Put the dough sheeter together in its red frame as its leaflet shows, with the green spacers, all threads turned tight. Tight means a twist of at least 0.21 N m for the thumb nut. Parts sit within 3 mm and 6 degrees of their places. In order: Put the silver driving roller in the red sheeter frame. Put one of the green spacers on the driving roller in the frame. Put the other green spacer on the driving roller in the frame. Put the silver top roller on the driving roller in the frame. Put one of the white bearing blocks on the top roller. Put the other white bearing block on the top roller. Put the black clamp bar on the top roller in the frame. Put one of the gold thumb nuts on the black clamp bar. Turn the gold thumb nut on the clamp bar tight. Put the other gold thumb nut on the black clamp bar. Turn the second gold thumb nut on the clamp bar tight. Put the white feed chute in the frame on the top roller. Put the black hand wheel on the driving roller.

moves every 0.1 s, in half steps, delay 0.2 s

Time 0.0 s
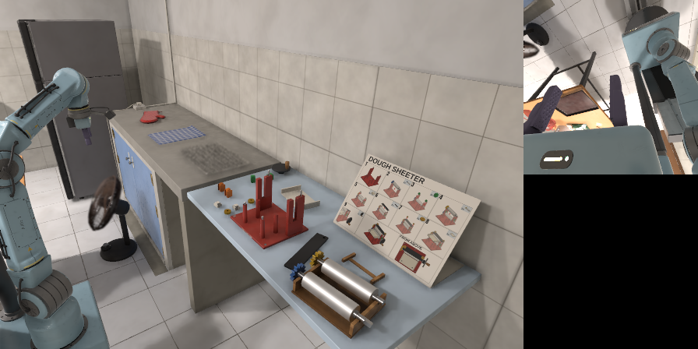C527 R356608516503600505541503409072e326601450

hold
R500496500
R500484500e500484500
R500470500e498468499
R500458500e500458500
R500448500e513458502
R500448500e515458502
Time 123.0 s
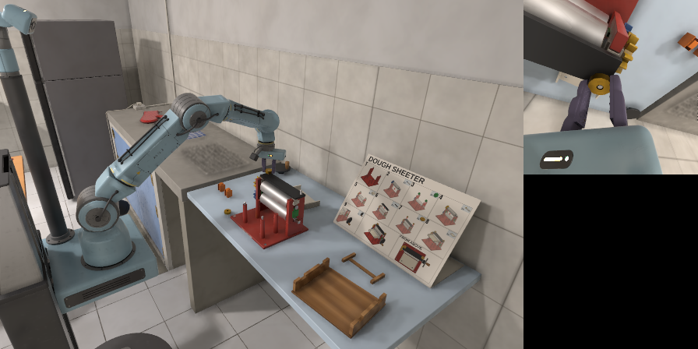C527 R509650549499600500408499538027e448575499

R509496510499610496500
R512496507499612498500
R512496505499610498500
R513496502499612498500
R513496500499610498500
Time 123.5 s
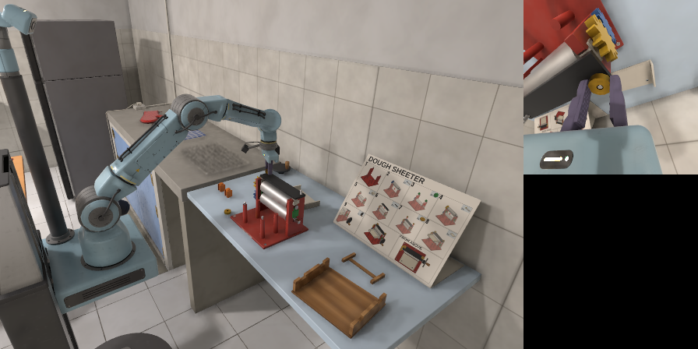C527 R512650551499600500497500600027e445577508

R513496496499610498500
R513496494499612498500
R510494493499610496500
R508494491499610496500
R505494488501610498500e491500511
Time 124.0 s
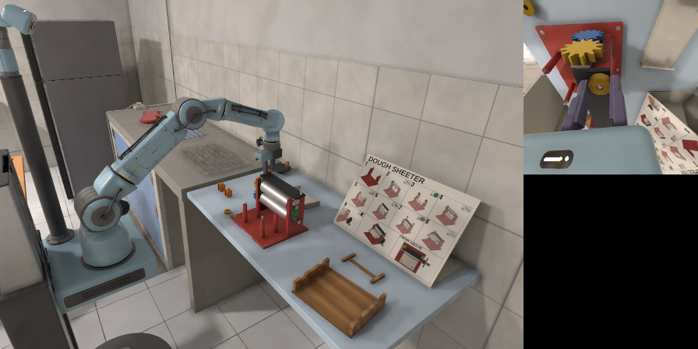C527 R515650549499600500585501553027e443580514

R502494487501612498500e488498510
R500494487501610498500
R498494488501610498500
R495494489501610498500
R493494490501604498500
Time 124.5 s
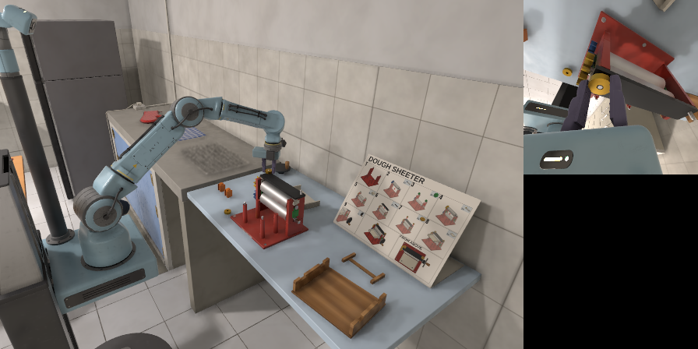C527 R515650546499600500593501464027e441580517

R496494493499564498500
R499494498499522498500
R500494500499504498500
hold
hold
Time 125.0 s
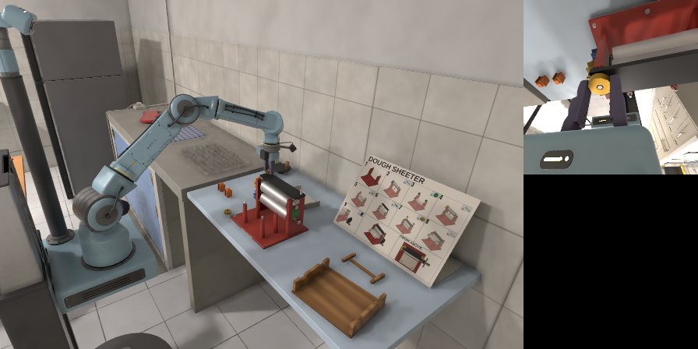C527 R514650545499600500556501417026e437580522

R506494498499472498510
R511494501499442498509
R512496505499414498500
R510502512498394501500
R505502517498384501500
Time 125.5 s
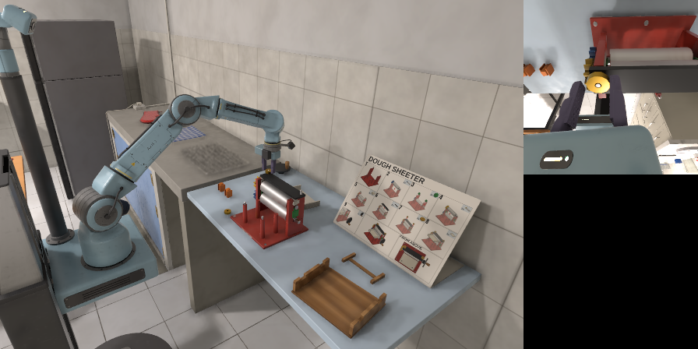C527 R515649545500600500577500436036e438580520

R501502518499384502500
R497502518499386502500
R496502516498384501500
R492500515500382500500
R487500512499384502500
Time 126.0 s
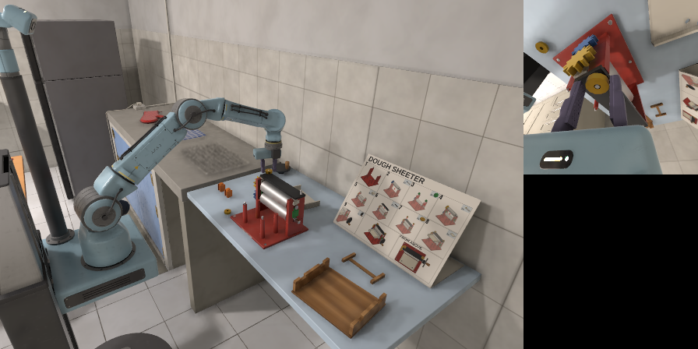C527 R516649549500600500593500537036e443581515

R484502509499384502500
R483502507498384501500
R482500503500382500500
R483500499501386502500
R484500494499388502500
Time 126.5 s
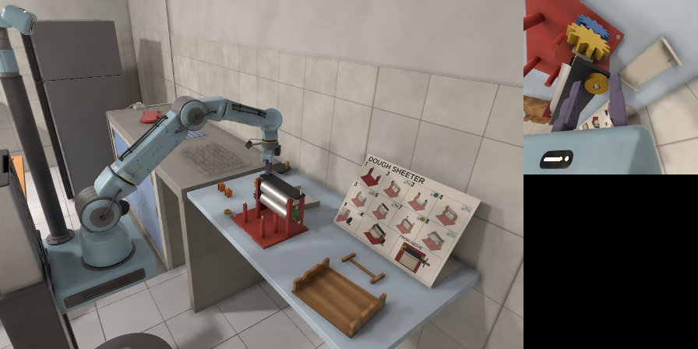C527 R512649552500600500508500600036e445579510

R485500492498388501500
R486500489500388500500e511488466
R490500486500390500500e512490463
R493500485498392501500
R495500485498392501500
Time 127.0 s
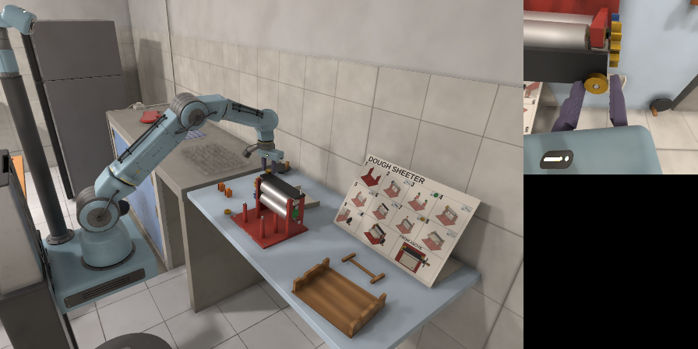C527 R508649550500600500417500556036e446575502

R499500484499396502500
R503500482499394502500
R506502486501394502500
R509502487501396502500
R511500488500400500500
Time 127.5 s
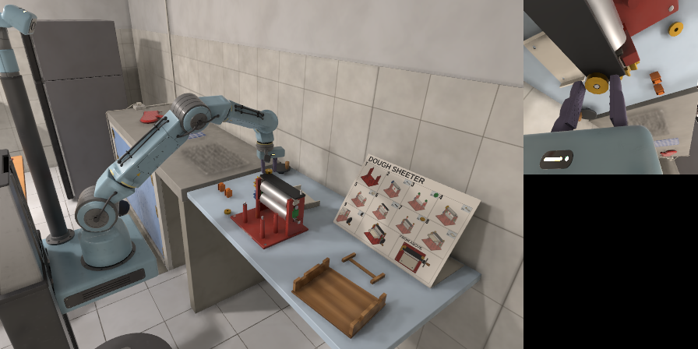C527 R508649546500600500408500460036e449574494

R512500492500400500500
R512500492499402502500
R509500495499434502500
R504500499500474500500
hold
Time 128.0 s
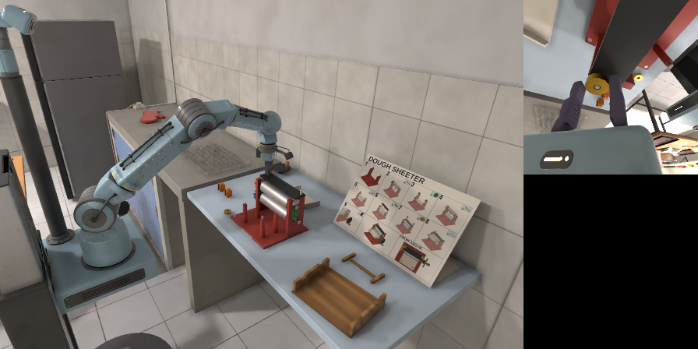C527 R511649543500600500476500403036e454577489

R500500500500500500500
hold
R500500500500500500464
R501500504500508500500
R500500508500520500500
R495500506500550500500
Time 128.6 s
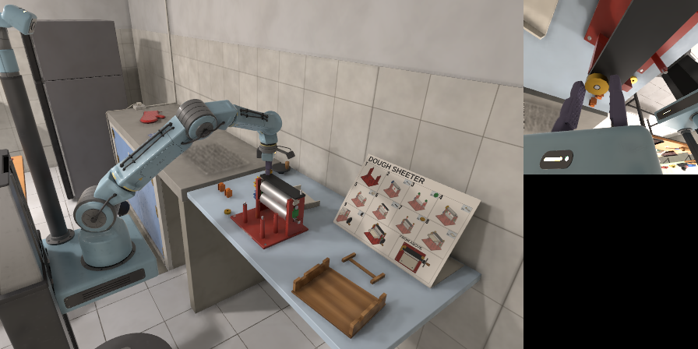C527 R511649543500600500481500402032e454578488

R492500507501580498500e492492509
R492500507501596498500
R492500509501602498500
R493500511501604498500
R495500512501604498500
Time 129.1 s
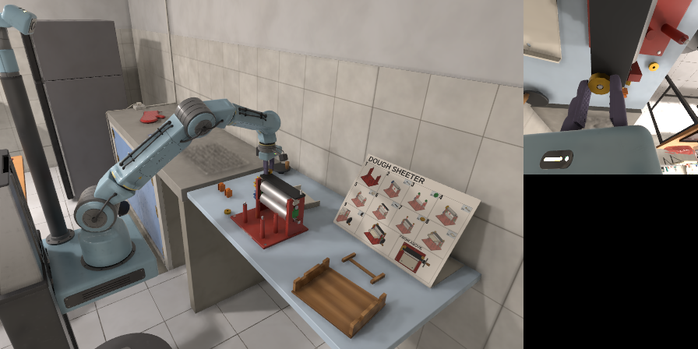C527 R509649545500600500433500426027e453577491

R498498513501604498500
R500498513501606498500
R502498514501608496500
R506498513499608496500
R507498510499606498500
